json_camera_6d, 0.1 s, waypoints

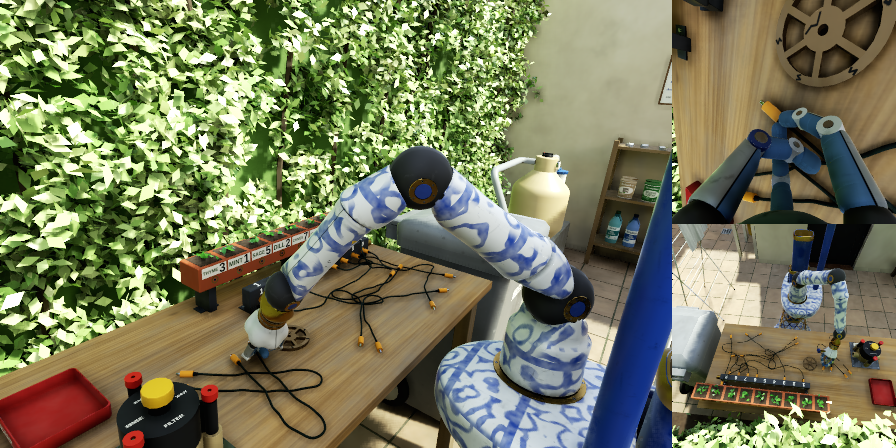R -180 285 950, -34 64 69, 45 75 -48, 14, tips 0 29 102, 7 -2 142, -8 -2 142. Base. Camera 602, 4 -95 -32
{"arm": {"position": [-0.180, 0.285, 0.950], "rotation": [0.828, -0.144, 0.542, 0.447, 0.752, -0.484], "gripper": 0.014, "thumb": [0.000, 0.029, 0.102], "index": [0.007, -0.002, 0.142], "middle": [-0.008, -0.002, 0.142]}, "base": [0.000, 0.000, 0.000]}

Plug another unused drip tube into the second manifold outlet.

{"arm": {"position": [-0.179, 0.285, 0.950], "rotation": [0.828, -0.143, 0.542, 0.447, 0.752, -0.484], "gripper": 0.028, "thumb": [0.000, 0.028, 0.101], "index": [-0.018, -0.006, 0.124], "middle": [0.018, -0.005, 0.125]}, "base": [0.000, 0.001, 0.000]}
